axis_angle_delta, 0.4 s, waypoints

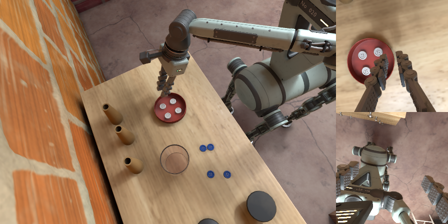R 383 -137 343, 0 0 -100, 0 -100 0, 116. L 687 7 56, 34 1 -94, 4 -100 0, 18. Camera 753 348 641, -7 -40 -91, -91 40 -10

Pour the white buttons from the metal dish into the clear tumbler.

right position: 0.0 0.0 0.0
left position: 0.1 -0.1 -2.7
